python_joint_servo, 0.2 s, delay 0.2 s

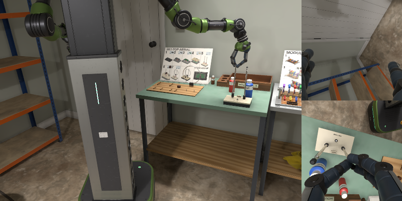R joints 78 32 55 -14 -64 -160, 174 -792 990, -7 26 -96, 12 96 25, 0, tips 0 -8 145, 12 1 144, -12 9 146. L joints 2 -50 137 1 -67 -2, 316 221 1081, 87 0 -50, -50 0 -87, 126, tips 0 75 145, 12 -74 147, -12 -74 147. Torso joints 837. Base. Camera -1282 -335 1367, 93 6 -37, 4 -100 -6
right.servo_j([1.362, 0.559, 0.956, -0.243, -1.119, -2.799])
right.gripper.move(0.000)
right.move_thumb(0.000, -0.008, 0.145)
right.move_index(0.012, 0.001, 0.144)
right.move_middle(-0.012, 0.009, 0.146)
left.servo_j([0.032, -0.871, 2.391, 0.013, -1.172, -0.036])
left.gripper.move(0.126)
left.move_thumb(0.000, 0.075, 0.145)
left.move_index(0.012, -0.074, 0.147)
left.move_middle(-0.012, -0.074, 0.147)
torso.move(0.837)
base.move(0.000, 0.000, 0.000)

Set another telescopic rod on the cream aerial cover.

right.servo_j([1.353, 0.546, 0.974, -0.248, -1.127, -2.788])
right.move_thumb(0.000, 0.001, 0.141)
right.move_index(0.012, -0.002, 0.143)
right.move_middle(-0.012, -0.003, 0.140)
